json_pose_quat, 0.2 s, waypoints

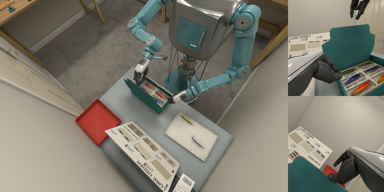R 593 -16 300, 46 15 -88, 89 1 46, 16, tips 15 25 125, 15 69 126, 7 43 74. L 502 135 104, 19 -59 -78, -97 1 -24, 0, tips 15 -40 125, 17 -50 125, 6 -43 69. Base. Camera 828 323 1005, -24 -34 -91, -66 74 -11
{"right": {"position": [0.593, -0.016, 0.300], "rotation": [0.119, 0.670, 0.699, 0.218], "gripper": 0.016, "thumb": [0.015, 0.025, 0.125], "index": [0.015, 0.069, 0.126], "middle": [0.007, 0.043, 0.074]}, "left": {"position": [0.502, 0.135, 0.104], "rotation": [0.137, 0.638, -0.696, 0.298], "gripper": 0.000, "thumb": [0.015, -0.040, 0.125], "index": [0.017, -0.050, 0.125], "middle": [0.006, -0.043, 0.069]}, "base": [0.000, 0.000, 0.000]}

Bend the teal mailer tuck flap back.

{"right": {"position": [0.598, -0.013, 0.291], "rotation": [0.123, 0.671, 0.698, 0.217], "middle": [0.007, 0.042, 0.073]}, "left": {"position": [0.504, 0.132, 0.099], "rotation": [0.136, 0.639, -0.696, 0.298], "thumb": [0.014, -0.042, 0.124], "index": [0.017, -0.052, 0.125], "middle": [0.006, -0.043, 0.072]}}
